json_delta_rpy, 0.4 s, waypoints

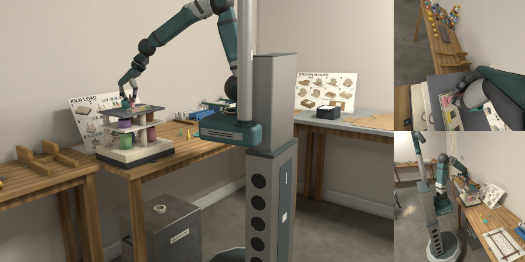R 480 207 1085, -9 -10 -99, 87 48 -12, 6, tips 15 36 124, 21 56 125, 4 57 125. Base. Camera -619 1259 1326, 56 -79 -25, -82 -57 -3

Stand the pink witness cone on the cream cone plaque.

{"arm": {"position": {"x": 2.9, "y": -0.1, "z": -5.5}, "rotation": {"roll": 0.0, "pitch": 0.0, "yaw": 0.1}, "grip": 0.00, "thumb": {"thumb_x": 0.3, "thumb_y": 3.5, "thumb_z": -1.1}, "index": {"index_x": -0.2, "index_y": -1.8, "index_z": -0.6}, "middle": {"middle_x": 0.2, "middle_y": -1.0, "middle_z": -0.1}}, "base": {"forward": -0.1, "left": 0.0, "turn_left": 0.0}}
